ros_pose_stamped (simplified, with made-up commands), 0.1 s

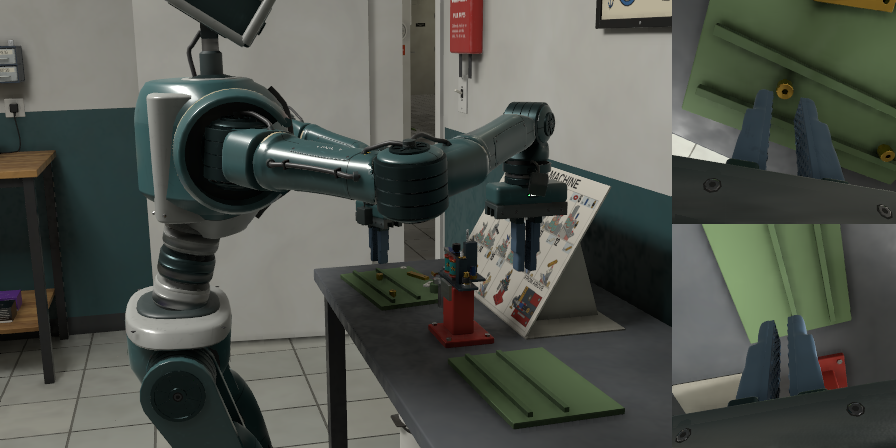R 468 -285 1040, 0 -2 -100, -100 -2 1, 8. L 375 279 912, 1 0 -100, 35 -94 1, 18. Base. Camera -25 -1442 1379, 17 96 -22, 98 -18 -3
right_pose: {position: {x: 0.4685, y: -0.2851, z: 1.0400}, orientation: {x: 0.714, y: -0.700, z: 0.004, w: 0.007}}
right_gripper: {position: 0.0080}
left_pose: {position: {x: 0.3754, y: 0.2789, z: 0.9122}, orientation: {x: 0.984, y: 0.178, z: 0.003, w: 0.003}}
left_gripper: {position: 0.0181}
base: {forward: 0.0000, left: 0.0000, turn_left: 0.000}

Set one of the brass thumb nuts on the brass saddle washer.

right_pose: {position: {x: 0.4685, y: -0.2850, z: 1.0401}, orientation: {x: 0.714, y: -0.700, z: 0.004, w: 0.007}}
right_gripper: {position: 0.0090}
left_pose: {position: {x: 0.3753, y: 0.2779, z: 0.9012}, orientation: {x: 0.984, y: 0.179, z: 0.004, w: 0.003}}
left_gripper: {position: 0.0231}
